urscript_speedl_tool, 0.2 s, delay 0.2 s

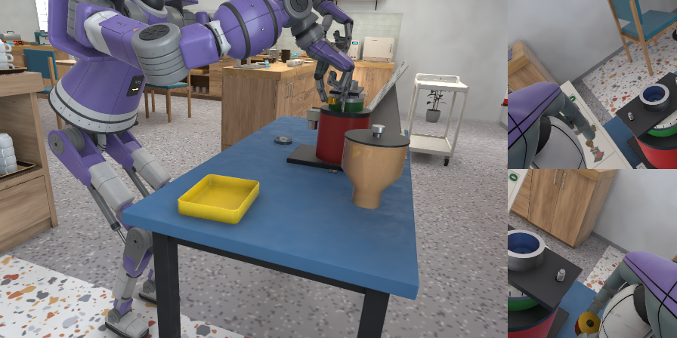R 192 124 851, 5 98 20, 97 0 -24, 11, tips 15 29 124, 15 64 125, 7 45 63, -10 43 56. L 236 24 1097, -5 99 -10, -86 1 51, 28, tips 15 -17 125, 15 -77 126, 7 -44 74, -10 -40 66. Base. Camera 1057, 1 34 94, 100 -4 0

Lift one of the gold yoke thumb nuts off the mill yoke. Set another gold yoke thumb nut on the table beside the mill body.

speedl(in_tool([-0.101, -0.029, 0.192, 0.00, 0.00, 0.00]), a=5) # right
rq_move(255) # right
set_thumb([0.000, 0.000, 0.000]) # right
set_index([0.000, 0.000, 0.000]) # right
set_middle([0.000, 0.000, 0.000]) # right
set_ring([0.000, 0.000, 0.000]) # right
speedl(in_tool([-0.069, 0.094, -0.037, 0.00, -0.18, 0.06]), a=5) # left
rq_move(149) # left
set_thumb([0.000, 0.000, 0.000]) # left
set_index([0.000, 0.000, 0.000]) # left
set_middle([0.000, 0.000, 0.000]) # left
set_ring([0.000, 0.000, 0.000]) # left
set_base([0.000, 0.000, 0.00])
